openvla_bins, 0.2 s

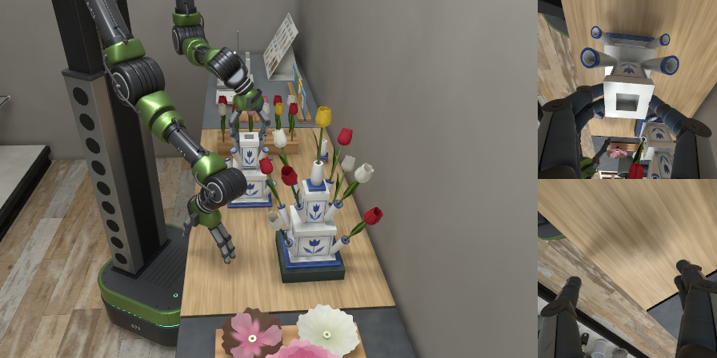R -165 176 1113, -3 81 58, 85 32 -41, 126, tips 0 -75 146, 12 74 147, -12 74 147. L -62 -136 1320, -1 89 45, 100 -2 7, 54, tips 0 36 145, 12 -35 146, -12 -35 146. Base. Camera 873, 2 -82 -57

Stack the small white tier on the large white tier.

128 128 128 128 128 128 255 128 128 128 128 128 128 128 128 128 128 131 130 128 128 128 80 128 128 128 128 128 128 128 128 128 128 128 128
